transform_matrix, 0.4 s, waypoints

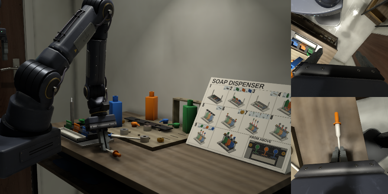R 301 -303 795, -22 -31 -93, -82 58 0, 5. L 311 230 1123, 0 0 -100, 0 100 0, 110. Base. Camera -790 -903 1192, 92 37 -16, 37 -93 0
right matrix: -0.536 -0.817 -0.216 0.301 -0.755 0.577 -0.310 -0.303 0.378 -0.003 -0.926 0.795; gripper: 0.005
left matrix: -1.000 0.000 -0.002 0.311 0.000 1.000 0.000 0.230 0.002 0.000 -1.000 1.123; gripper: 0.110
base: 0.000 0.000 0.000

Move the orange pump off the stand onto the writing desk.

right matrix: -0.535 -0.817 -0.215 0.302 -0.756 0.577 -0.310 -0.303 0.378 -0.003 -0.926 0.795; gripper: 0.020
left matrix: -1.000 0.000 -0.001 0.311 0.000 1.000 0.000 0.230 0.001 0.000 -1.000 1.123
base: 0.000 0.000 0.001
